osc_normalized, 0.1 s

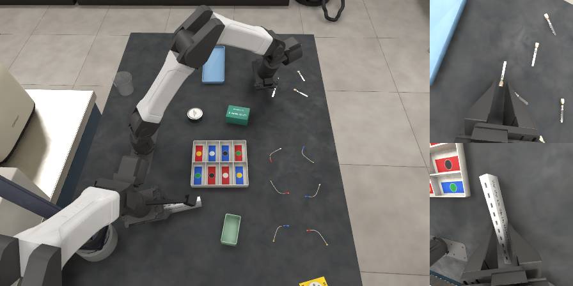R 172 95 867, 11 27 -96, 23 -94 -24, 27. L 421 637 875, -10 46 -88, 98 19 -1, 20. Camera 342 -232 1641, -6 57 -82, 100 6 -3

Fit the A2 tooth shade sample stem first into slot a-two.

[0.000, 0.000, 0.000, 0.000, 0.000, 0.000, 0.33, 0.000, 0.000, -0.023, 0.005, -0.007, -0.007, 0.45]
